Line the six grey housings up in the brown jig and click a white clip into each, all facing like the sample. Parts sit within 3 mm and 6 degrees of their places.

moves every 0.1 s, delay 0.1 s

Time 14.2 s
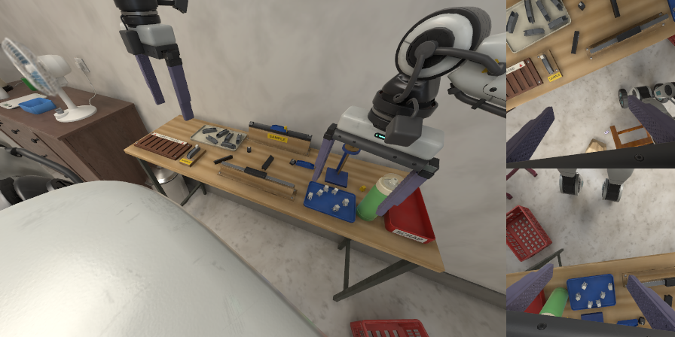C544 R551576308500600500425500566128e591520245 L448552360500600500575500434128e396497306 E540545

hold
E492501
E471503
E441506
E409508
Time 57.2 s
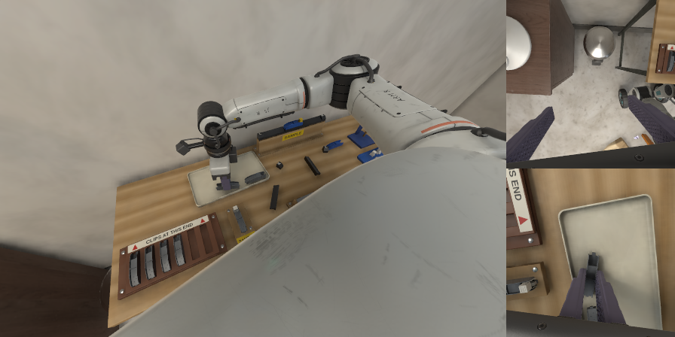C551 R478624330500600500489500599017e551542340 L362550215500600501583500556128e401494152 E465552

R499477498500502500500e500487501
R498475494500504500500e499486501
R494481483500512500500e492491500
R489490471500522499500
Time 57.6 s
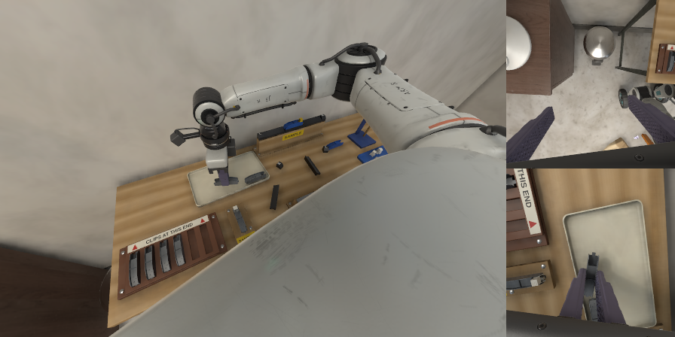C551 R477615328499600500492500600017e551537340 L362549215500600501583500556128e401494152 E465552

R483496457500533500500
R479500447500541500500
R477502443499544500500
R477505443499544501500
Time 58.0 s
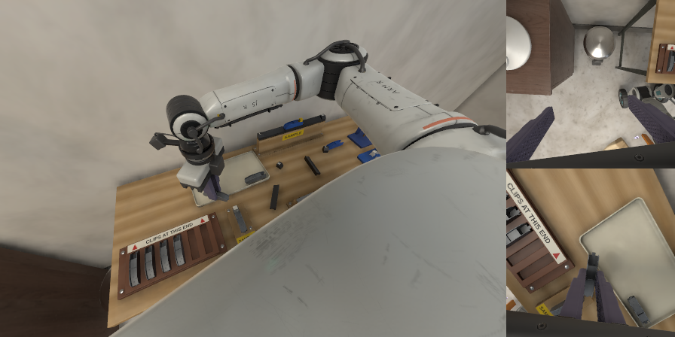C551 R470612311500600501538499593017e539537339 L362550215500600500583500556128e401494152 E465552

R478506446500542501500
R481507452500538501500
R486506465499528500500
R492505479499518500500
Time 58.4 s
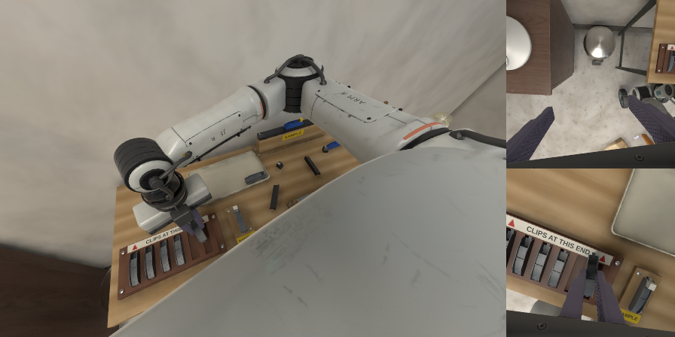C551 R461615288500600501584500554017e520541333 L362550215500600500583500556128e401494152 E465552

R496503490499509501500
hold
R500500501500500500500
hold
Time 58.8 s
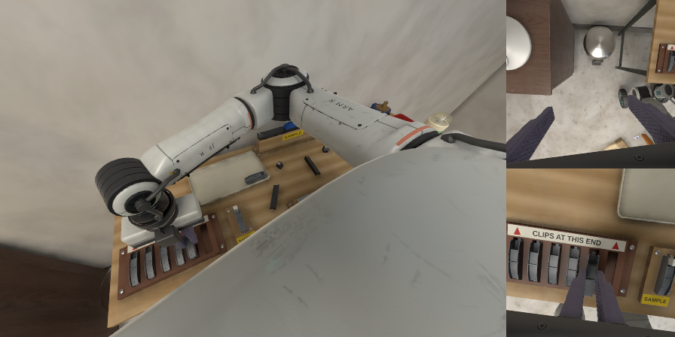C551 R458616282499600500592501539017e516543331 L362550215500600500583500556128e401494152 E465552

hold
R500504501
R501509502500500499500
R501510502
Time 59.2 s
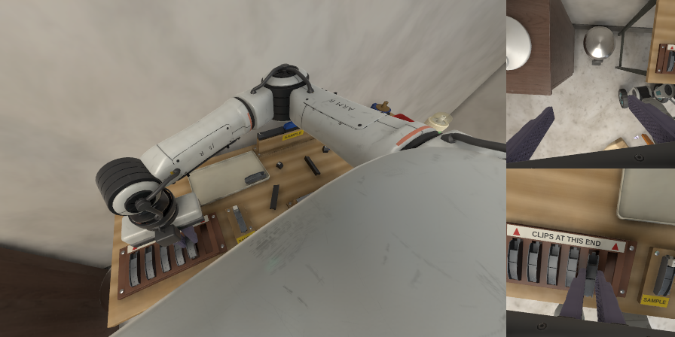C551 R458617282500600500592500539017e516543331 L362550215500600501583500556128e401494152 E465552

R500508501
R500508500
R500509499
R500506500
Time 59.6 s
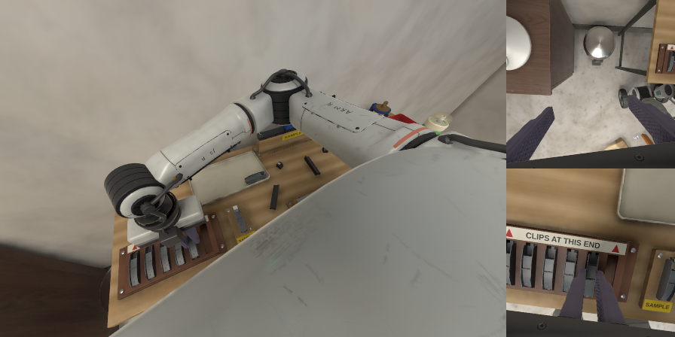C551 R458621283501600500592499539017e516545331 L362550215500600501583500556128e401494152 E465552

R500502500
hold
hold
R500501500501500500510
R500501500501500500508
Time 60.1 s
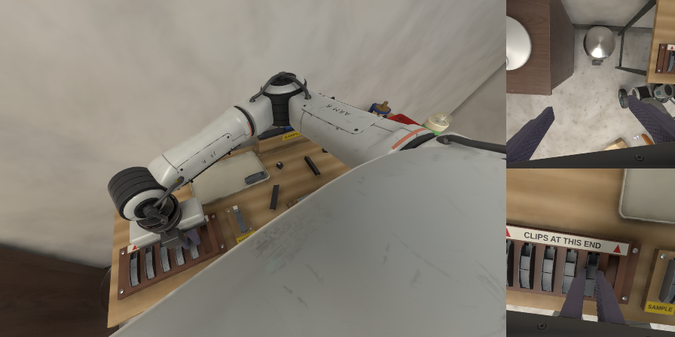C551 R458622283501600500592499539017e516546330 L362550215500600501583500556128e401494152 E465552

R500501500500500500500
hold
hold
hold
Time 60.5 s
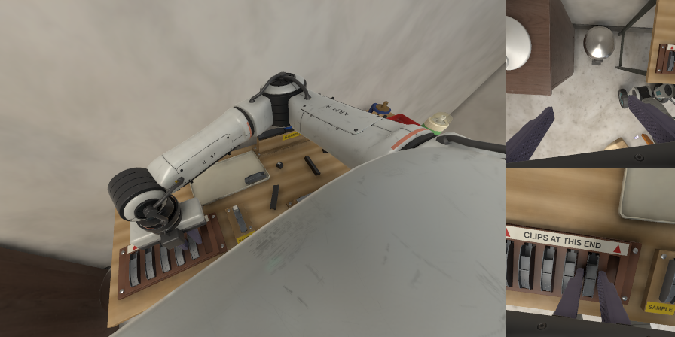C551 R458622282501600500592499539025e515546330 L362550215500600501583500556128e401494152 E465552

R500497500
R500492500
R501487501
R501483502500502500500
R506485508500507500500e509489506
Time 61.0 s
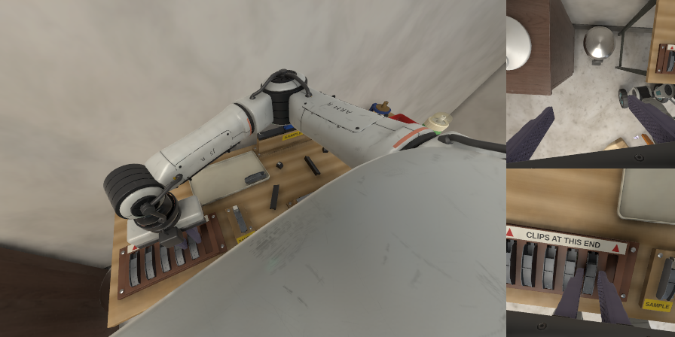C551 R459619283501600500592499539025e516545331 L362550215500600501583500556128e401494152 E465552

R514491518500514500500e519491510
R522496528500522500500
R529499537500529500500
R533499543500534500500
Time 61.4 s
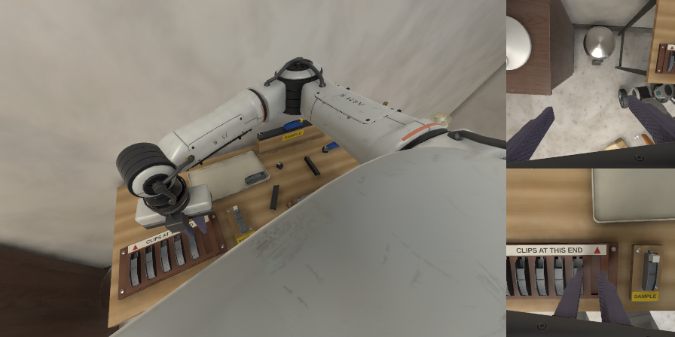C551 R464615290500600500598500519025e524542335 L362550215500600501583500556128e401494152 E465552

R534500544500536500500
R534500544500535499500
R535500544500535499500
R535501544501535499500
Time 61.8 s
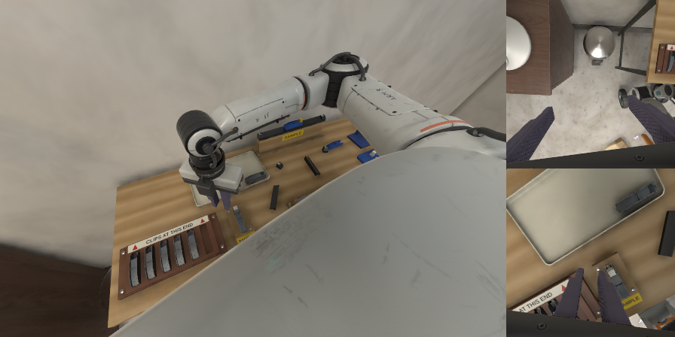C551 R479615309500600500594500467025e548541340 L362550215500600501583500556128e401495152 E465552

R534504545501535500500
R533507543501534500500e541497494
R531509540500532499500
R524509532500526500500
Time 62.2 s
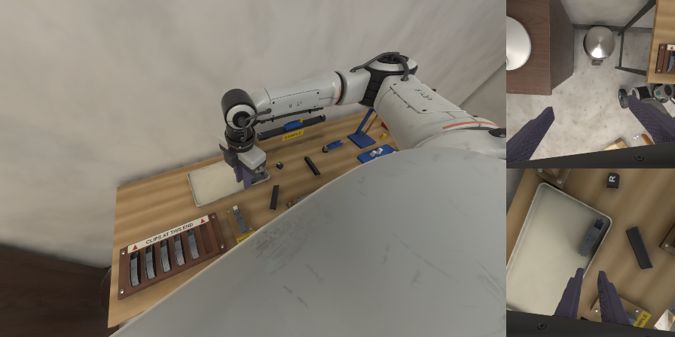C551 R494616328500600500564500423025e569541338 L362550215500600501583500556128e401494152 E465552

R516508522501517500500
R509505512501509499500
hold
R501500501
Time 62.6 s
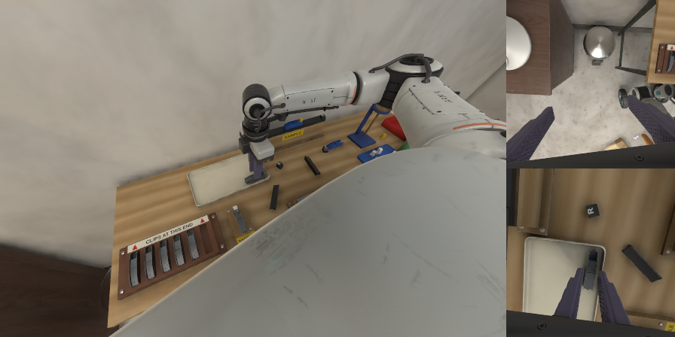C551 R502619338500600500540500408025e576541336 L362550215500600501583500556128e401494152 E465552

hold
hold
R500506499500500501500
R500513499
R500513499
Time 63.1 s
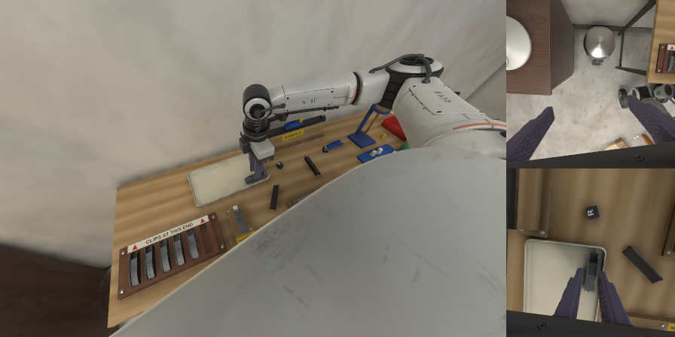C551 R502620339500600500540500408025e577542336 L362550215500600501583500556128e401494152 E465552

R500508499500500500475
R500503500
R500501500
hold
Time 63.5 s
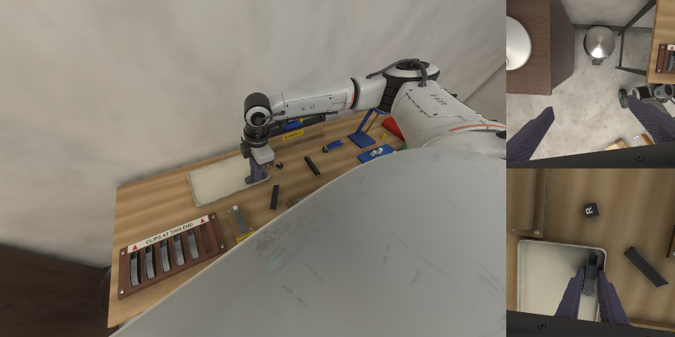C551 R503624338500600500539500408017e577543336 L362550215500600501583500556128e401494152 E465552

R500499500
R500492500
R500483500
R499475499500499500500
